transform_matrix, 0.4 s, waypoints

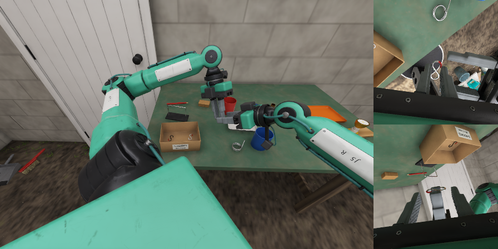R 437 355 201, -25 82 -52, -97 -20 15, 56. L 432 380 195, -4 -46 -89, 25 -87 43, 17. Camera 98 74 549, 38 63 -68, 85 -52 0
right matrix: -0.018 -0.968 -0.248 0.437 -0.538 -0.200 0.819 0.355 -0.843 0.148 -0.517 0.201; gripper: 0.056
left matrix: 0.968 0.246 -0.042 0.432 0.200 -0.867 -0.457 0.380 -0.149 0.434 -0.888 0.195; gripper: 0.017

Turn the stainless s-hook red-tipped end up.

right matrix: -0.018 -0.969 -0.247 0.433 -0.538 -0.199 0.819 0.369 -0.843 0.148 -0.517 0.191
left matrix: 0.968 0.246 -0.042 0.432 0.200 -0.866 -0.457 0.380 -0.149 0.435 -0.888 0.195; gripper: 0.013
